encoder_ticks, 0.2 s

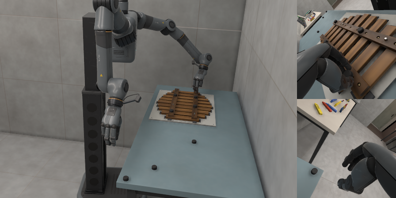R joints 25 136 -118 126 8 -31 173, 70 -649 166, 1 -1 -100, -26 -97 1, 31, tips 17 23 123, 26 70 124, 6 71 124, -13 40 66. L joints 70 49 -125 47 -11 68 42, 550 276 67, 0 0 -100, 41 91 0, 16, tips 17 -31 123, 25 -63 124, 6 -63 124, -14 -43 56. Torso joints 768. Base. Camera 188 -1777 814, 1 93 -38, 100 0 4
2335,3600,702,3481,2138,1699,4014,31,17,23,123,26,70,124,6,71,124,-13,40,66,2849,2602,631,2588,1920,2827,2527,16,17,-31,123,25,-63,124,6,-63,124,-14,-43,56,768,0,0,2048

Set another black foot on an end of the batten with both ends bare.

2335,3600,702,3481,2138,1699,4014,31,17,23,123,25,69,124,6,70,124,-13,40,66,2843,2601,632,2585,1920,2826,2522,1,18,-39,121,25,-60,123,6,-59,122,-13,-43,56,768,0,0,2048
